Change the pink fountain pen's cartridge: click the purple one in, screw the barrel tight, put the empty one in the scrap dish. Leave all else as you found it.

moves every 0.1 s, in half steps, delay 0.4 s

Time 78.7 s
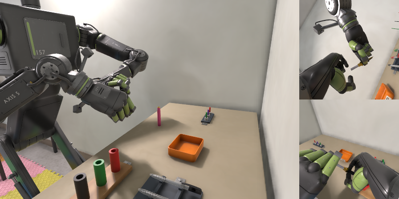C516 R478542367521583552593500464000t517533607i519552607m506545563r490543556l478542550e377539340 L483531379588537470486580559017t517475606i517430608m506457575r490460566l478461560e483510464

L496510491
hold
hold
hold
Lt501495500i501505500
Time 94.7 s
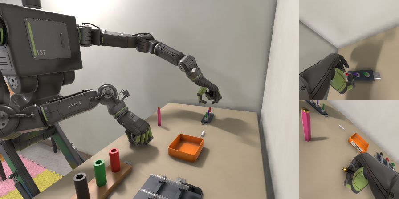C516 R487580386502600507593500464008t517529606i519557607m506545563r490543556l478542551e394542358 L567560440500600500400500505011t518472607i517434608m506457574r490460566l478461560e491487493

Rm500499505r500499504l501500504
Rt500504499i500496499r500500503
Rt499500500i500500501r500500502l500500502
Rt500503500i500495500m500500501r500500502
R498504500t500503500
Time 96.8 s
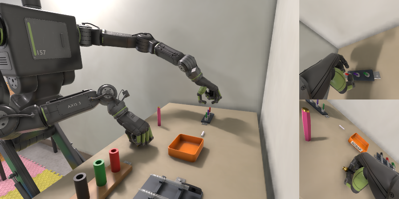C516 R487580386502600507593500464001t518534605i519557607m506543571r490540563l479539557e394542358 L567560440500600500400500505011t518472607i517434608m506457574r490460566l478461560e491487493

Rt501506497m500500497l500501498
hold
Rm500500497r499501498l500501498
hold
Rt501508496i502492496m500501498r500501499l500501499
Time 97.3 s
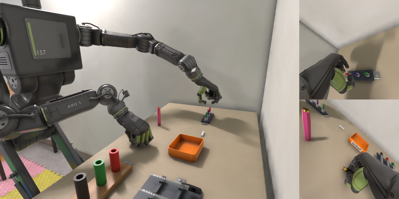C516 R487580386502600507593500464000t517535606i519556607m506543567r491540559l479539553e394542358 L567560440500600500400500505011t518472607i517434608m506457574r490460566l478461560e491487493

Rt501514493i502487493m500501500r500502500
Rt502516491i503485491r500502500
Rt502517491i502484491m500501500
Rr500501499
R500500500i503484490
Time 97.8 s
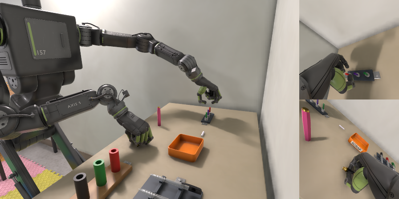C516 R487580386502600506593500464000t518535605i520556607m506544563r490541557l478541551e394542358 L567560440500600500400500505011t518472607i517434608m506457574r490460566l478461560e491487493

R500496500
R498486500
R498474500
R497460497
R497446495502500498500
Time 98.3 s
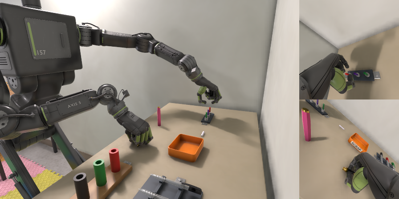C516 R487579386502600506593500464000t517536606i519555608m506545563r490543556l478541551e394542358 L567560440500600500400500505011t518472607i517434608m506457574r490460566l478461560e491487493

R494434489507500496500
R488428480513500495500e504482471
R483424469519500494500
R479424459527500490500
R475430452532500489500
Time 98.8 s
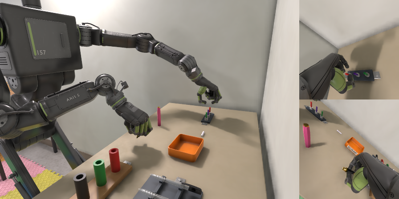C516 R487567385504600509593500464000t517536606i519555608m506545563r490543556l478541551e395541355 L567560440500600500400500505011t518472607i517434608m506457574r490460566l478461560e491487493

R473440449534500489500
R472454445536500486500 L498500500
R472470447536500486500
R479486459529500490500
R486496474519500492500
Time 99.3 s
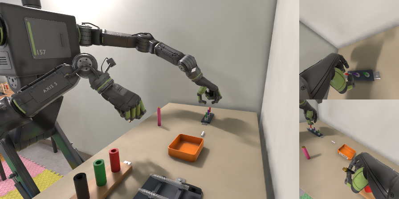C516 R483549377511595530593500464000t517536606i519555608m506545563r490543556l478541551e390539347 L567560440500600500400500505011t518472607i517434608m506457574r490460566l478461560e491487493

R493500487509500496500
R497502495
hold
hold
L498506500
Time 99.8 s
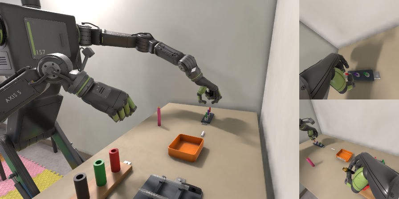C516 R478542367520583552593500464000t517536606i519555608m506545563r490543556l478541551e377539341 L567560440500600500400500505011t518472607i517434608m506457574r490460566l478461560e491487493

L498514502t500496499i500504499m500500499r500500499l501500499
L499524504t500499500i500501500m500500501r501500500l501500500
L497532505t500495498i501505498m500500499r500500499l500500499
L498534502t500501500i500500501m500500501r500500501l500500501
L498530500t500497499i500504499m500500499r500500499l500500499
L498524498t500502501i500499501m500500501r500500501l500500501
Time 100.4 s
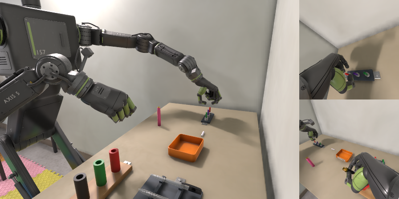C516 R478542367520583552593500464000t517536606i519555608m506545563r490543556l478541551e377539340 L567561441500600500400500505010t518471606i517435608m506457574r490460566l479461560e491487493

L498520498t500501501i500499500
L498514500
L498508500
hold
hold
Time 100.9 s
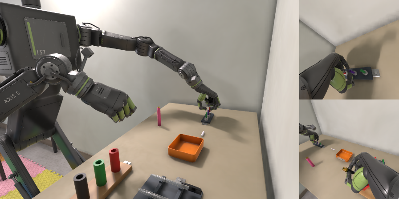C516 R478542367520583552593500464000t517536606i519555608m506545563r490543556l478541551e377539340 L567569441500600500400500505006t518468606i518438607m506457574r490460566l479461560e491493490

hold
Rt503516492i503484488 L497500497t500495500i500505500
L499500494
hold
Li501505500
Lt500499500i501505500
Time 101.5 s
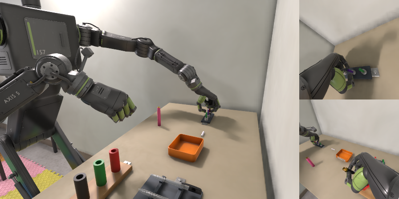C516 R478542367520583552593500464000t517536606i519555608m506545563r490543556l478541551e377539340 L567571441500600500400500505008t518469607i518436608m506457574r490460567l478461560e491493490

Lt500503500i501505500
Lt500504500i500505500
Lt500499499i500501499r500500499l501500499
Lt500496498i500502498m500500497r500500497l501500497
hold
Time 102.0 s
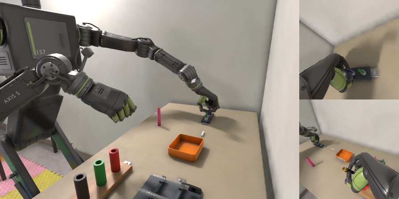C516 R478542367520583552593500464000t517536606i519555608m506545563r490543556l478541551e377539340 L567571441500600500400500505000t518465607i519445608m506457574r490460567l478461560e491493489

Lt500496499i500503499m500500497r500500497l501500497
Lm500500497r500500497l501500497
Li501504498m500500497r500500497
L498496500m500500497r500500497l500500498
L498490500t501496499m500500497r500500497l500499498
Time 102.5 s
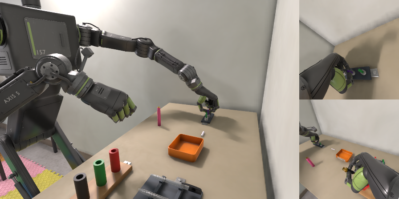C516 R478542367520583552593500464000t517536606i519555608m506545563r490543556l478541551e377539340 L567571441500600500400500505000t517465606i519446607m506457571r490460563l479461557e491493489

L498482498m500500497r500499498e503476505
L498474498
L496464501m500499498r499499499l500499499
L493458497498502502500
L485452487495506503500
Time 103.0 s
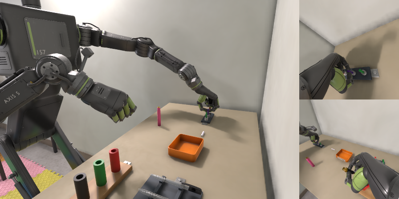C516 R478542367520583552593500464000t517536606i519555608m506545563r490543556l478541551e377539340 L567569440500600500400500505000t518464606i519446608m506457567r491460559l479460553e491491490

L473450477489510506500t500497498r500499499l500499499
L460458468483514508500
L452466459481518508500
L448476456479518508500
L448484456477518509500e495490524
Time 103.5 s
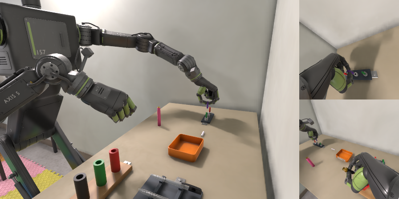C516 R478542367520583552593500464000t517536606i519555608m506545563r490543556l478541551e377539340 L564557438498600496400498509000t518464606i519446608m506456565r490459558l478459552e491485496

L446496458477518509500
L448502456477518507500
L448512458477518507500
Rt504516492i503484487 L448520456477518507500
L446530456477516505500
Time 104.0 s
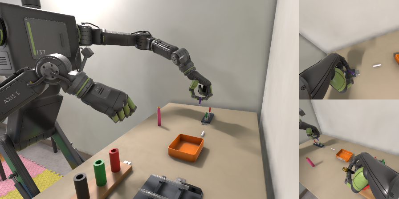C516 R478542367520583552593500464000t517536606i519555608m506545563r490543556l478541551e377539340 L551551426488597478404494527000t517464606i519446607m506456565r490458558l478458552e490484503

L448538458476516503500
L454546465477514505500e495528497
L466552473478510505500e494530493
L478552484481506506500
L491548496483502506500
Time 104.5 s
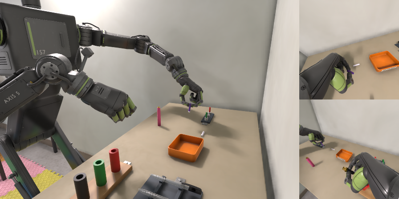C516 R478542367520583552593500464000t519535606i519555607m506545563r490543556l478541551e377539340 L537557413478589461410497543000t517464606i519446607m506456565r490458558l478458552e488491505

L498536502489500504500
L498524502493500504500
hold
hold
L500502500
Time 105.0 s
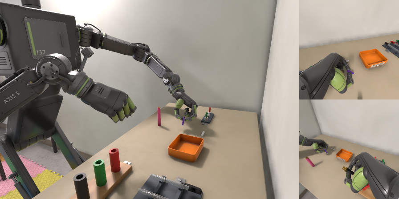C516 R478542367520583552593500464000t519535606i519555607m506545563r490543556l478541551e377539340 L532569409472581448412500548000t517464606i519446607m506456565r490458558l478458552e485502503

hold
hold
hold
hold
L500500502
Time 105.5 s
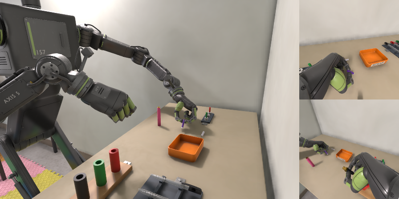C516 R478542367520583552593500464000t519535606i519555607m506545563r490543556l478541551e377539340 L532570409471579447412500548000t517464606i519446607m506456565r490458558l478458552e484504503

hold
L500502502
L500502500
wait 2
L501506504
L504512509
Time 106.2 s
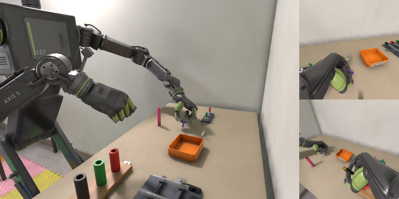C516 R478542367520583552593500464000t519535606i519555607m506545563r490543556l478541551e377539340 L532570409471579447412500548000t517464606i519446607m506456565r490458558l478458552e484504503

L507518513
L508518517502500498500
L508518519503500497500
L510514518505500497500
L507514515511500494500
L507512513518500490500
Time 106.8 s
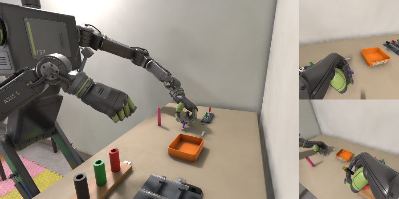C516 R478542367520583552593500464000t519535606i519555607m506545563r490543556l478541551e377539340 L533573411471580447412500548000t517464606i519446607m506456565r490458558l478458552e483507503

Rt501516492i504484489 L507510513524502487500e526446486
L506510511526502486500t501497499i500503499r500499500e525444482
L504508509526500486500t501498500i500502500m500500501r500500501l500501501
L502508510526500486500t500499500m500500502r500500502l501501502
L504506507525500484500t500499500i500501500
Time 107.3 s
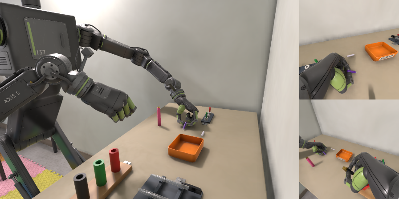C516 R478542367520583552593500464000t519535606i519555607m506545563r490543556l478541551e377539340 L536577416476586456412500548000t517464606i519447607m506456565r490458558l478458552e485502502

L503508505524500487500t500498499m500500502
L501506504516500490500t500498499i500502499m500500501
L501504504511500494500t500497499i500502499m500500499
Lt500499500i500501500m500500499
Lm500500501
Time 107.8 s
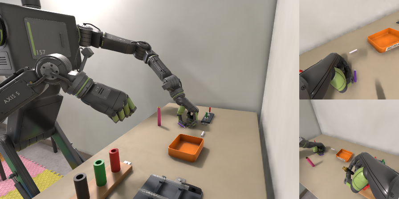C516 R478542367520583552593500464000t519535606i519555607m506545563r490543556l478541551e377539340 L538579420488597478412500548000t518462606i519449607m506456566r490458559l479459554e488497499

R498502500 Ll500500501
Lt500499500i500501500
hold
L498500500t500501500i500498500m500500502r500501502l500501501
L498492500t500506502i499491501r500500503l501502503
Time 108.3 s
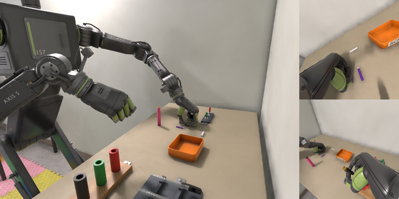C516 R478542367520583552593500464000t519535606i519555607m506545563r490543556l478541551e377539340 L539579420491598485412500548000t518461605i519449607m506456567r490458560l479459554e488497498

L498478500500498500500t500509502i499487501m500500502r500499504
L498466498502494500500t500508502i499489501m500500502r500499503l501501503e504476509
L498464498504482499500t500505500i499494500m500500502r500500502l500500502e505476505
Rt500516491i504484488 L497466495504470499500m500500504e504480501
L496472493504458501500r500501501
L494480493506448501500l500500501
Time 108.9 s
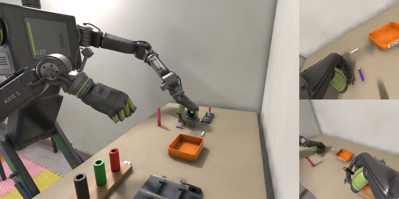C516 R478542367520583552593500464000t519535606i519555607m506545563r490543556l478541551e377539340 L538575421492599485411499546007t518469607i518437608m506456570r490458564l479461558e488495499

L491488494506444501500
L490490492504444501500r500501501
L489494494504444499500
L487498495504444499500e506502450
L485504497504444499500e505502446
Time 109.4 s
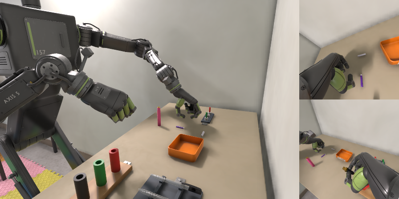C516 R478542367520583552593500464000t518535606i519555607m506545563r490543556l478541551e377539340 L538568419497599487400498508010t518471607i518435608m506456574r490459565l479461559e489495495

L485508497504444499500
L481514498502444500500
L479516496500444500500
L477520499500446500500
L479520498502450498500
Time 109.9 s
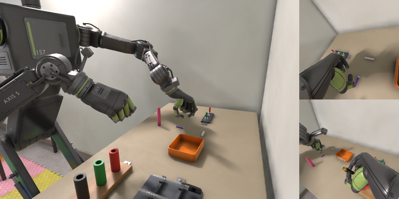C516 R478542366520583552593500464000t517535606i519555607m506545563r490543556l478541551e377539340 L535568418504599490410499457010t518471607i518435608m506456574r490460566l479461560e490498483

L484518499502462498500
L490512500500476498500
L494506501e500496492
L498504500500496500500e503490493
hold
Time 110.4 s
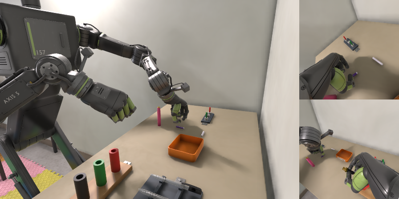C516 R478542366520583552593500464000t517535606i519555607m506545563r490543556l478541551e377539340 L530572418509599493437500423010t518471607i518435608m506456574r490460566l479461560e487504472

hold
L496508501498500498500
L494514501497500497500
L493522504497500495500
L493524504497500495500
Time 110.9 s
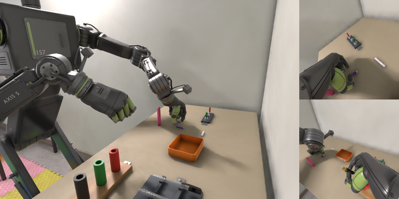C516 R478542366520583552593500464000t517535606i519555607m506545563r490543556l478541551e377539340 L529573417510599493443500418010t518471607i518435608m506456574r490460566l479461560e487505469

L492522502497500497500
L496518501
L500512500
L500510500
hold
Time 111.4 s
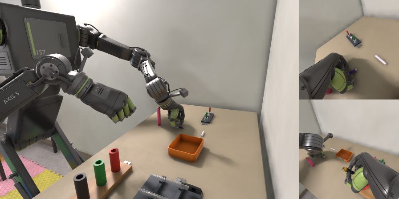C516 R478542366520583552593500464000t517535606i519555607m506545563r490543556l478541551e377539340 L528578418513599491443500418010t518471607i518435608m506456574r490460566l479461560e486508470

hold
L498506502t500495501i500504501
L498504502
Lt500496500i501505500
L498504500t500498500i501505500
Li501505500
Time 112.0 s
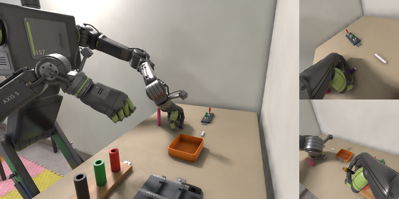C516 R477542366520583552593500464000t517535606i519555607m506545563r490543556l478541551e377539340 L528579418514599490443500418010t518471606i518435607m506456574r490460566l479461560e485508469

Lt500499500i500505500
Lt500498500i500505500
Lt500497500i500505500
Lt500497500i500502500
Lt500500499i500501499
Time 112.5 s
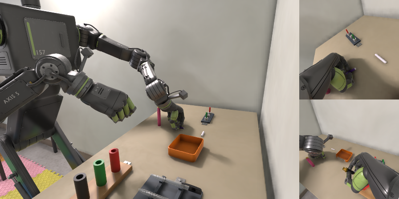C516 R478542366520583552593500464000t517535606i519555607m506545563r490543556l478541551e377539340 L528579418514599491443500418001t518465606i519443608m506456574r490460566l479461560e485508470

Lt500498498i500503498m500500498r500500498l500499498
Lm500500497r500500497l501500497
Lt500497499m500500497l501500497
L498500500m500500497r500500497l501500497
L498496500m500500497r500500497
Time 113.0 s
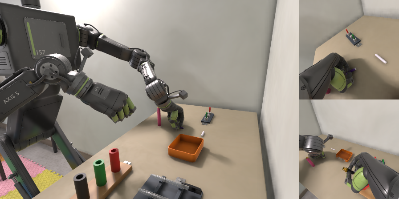C516 R478542366520583552593500464000t517535606i519555607m506545563r490543556l478541551e377539340 L528579418514599491443500418000t518464606i519446608m507456574r490460566l479461560e485508470

L500488500i501503499m500500497l500499498
L500478500t501497499i501504498m500500497r500499498l500499498
L502464500
Rt503516493 L505450497
L505442495500502500500t500496498m500500499r499499499l500499499e516462507
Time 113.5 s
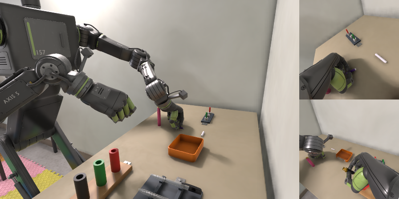C516 R478542366520583552593500464000t517535606i519555607m506545563r490543556l478541551e377539340 L528578418514599491443500418000t517464606i519447608m507456569r491460561l479461555e485508470

L503440493498506498500e517458511
L494448489495520497500
L484460481491534498500
L474472475487550495500i501504498m500499498r500499498l500500499
L467478470484560491500
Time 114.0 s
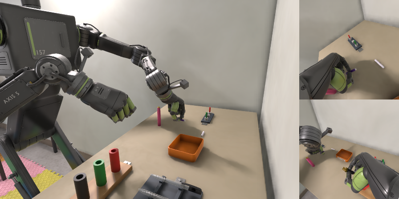C516 R478542366520583552593500464000t517535606i519555607m506545563r490543556l478541551e377539340 L529566417514599490442500418000t518464606i519447608m507456566r490459559l479459553e489501472

L461480469483564489500
L458478468481564486500e502480557
L458478468480560482500e500482555
L458474468479556478500t501495498m500500499r500499499l500499499e496488550
L455474471480554474500e494494546
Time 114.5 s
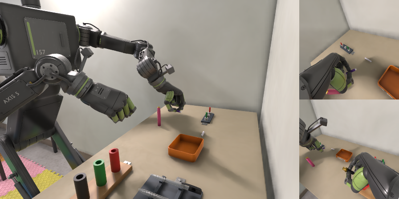C516 R478542366520583552593500464000t518535606i519555607m506545563r490543556l478541551e377539340 L523556410512596475414497448000t518464606i520447608m507455564r490458557l478459552e490497485

L453472471479550468500e493498542
L453470471480544461500
L451468472481538457500
L454468475484530452500
L454470475486524446500
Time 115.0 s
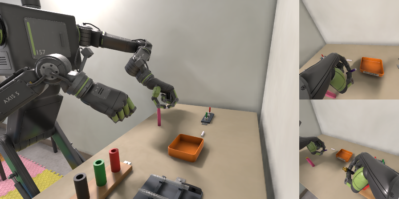C516 R478542366520583552593500464000t518535606i519555607m506545563r490543556l478541551e377539340 L513550401511589455401509495000t518464606i520447608m507455563r490457557l478458551e489495496

L454470477492514442500e497524478
L457470479497506439500e500522461
L459470478505498438500e501522449
L459476480514492440500e501522438
L462480484520486441500e500520431
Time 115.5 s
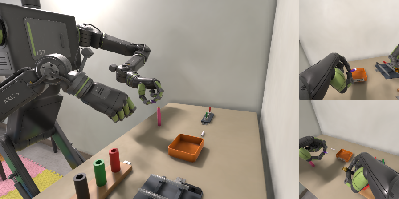C516 R478542367520583552593500464000t518535607i519555607m506545563r490543556l478541551e377539340 L500540392530571437420555524000t518464606i520447608m507455563r490457556l478458551e486503499

L464482485527482443500e499514427
L466484485534480448500e496508423
L468488484537480451500e490514433
Rt501516491 L472494485534482460500e482528455
L476502485529486471500e475536470
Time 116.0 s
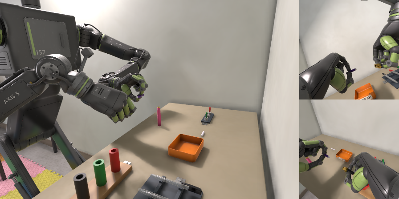C516 R478542366520583552593500464000t518535607i519555607m506545563r490543556l478541551e377539340 L491532388568551447459586530000t518464606i520447608m507455563r490457556l478458551e486509482

L482510481517492484500e480528476
L488516480507496492500e487514476
L493514485t501496499i500505497r500500499
L494510489
hold
